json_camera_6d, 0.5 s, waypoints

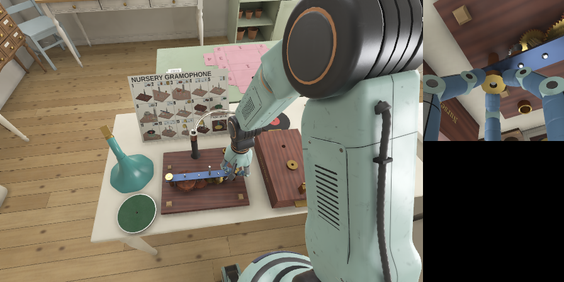R 91 107 745, 0 59 81, -66 -61 44, 21, tips 0 -18 145, 15 11 145, -16 8 146. Base. Head -8 54. Camera 759, 0 -59 -81
{"arm": {"position": [0.091, 0.107, 0.745], "rotation": [-0.753, 0.533, -0.384, -0.658, -0.608, 0.445], "gripper": 0.021, "thumb": [0.000, -0.018, 0.145], "index": [0.015, 0.011, 0.145], "middle": [-0.016, 0.008, 0.146]}, "base": [0.000, 0.000, 0.000], "head": [-0.142, 0.943]}

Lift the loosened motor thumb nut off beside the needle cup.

{"arm": {"position": [0.090, 0.106, 0.742], "rotation": [0.319, 0.766, -0.558, -0.948, 0.260, -0.184], "gripper": 0.006, "thumb": [0.000, -0.005, 0.139], "index": [-0.001, -0.002, 0.135], "middle": [0.003, -0.001, 0.135]}, "base": [-0.001, 0.000, 0.000], "head": [-0.144, 0.943]}
